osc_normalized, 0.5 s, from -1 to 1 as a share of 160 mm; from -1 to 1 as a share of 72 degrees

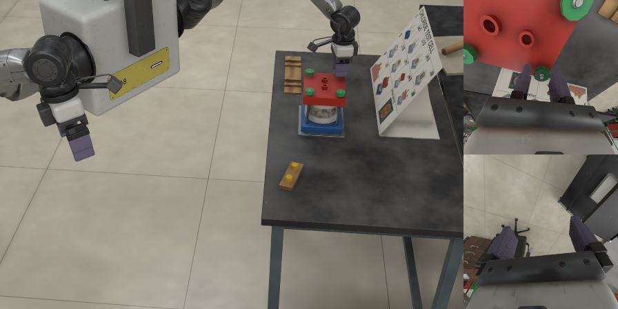R 334 -382 1310, 13 6 -99, 92 -37 10, 94. L 275 675 975, 0 0 -100, -70 72 0, 35. Base. Camera 1253 -976 2088, -52 60 -61, 75 66 0

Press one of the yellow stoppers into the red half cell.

[0.000, 0.000, 0.000, 0.000, 0.000, 0.000, -1.00, 0.096, -0.540, 0.205, 0.076, -0.037, 0.066, 0.25, 0.000, 0.000, 0.000]
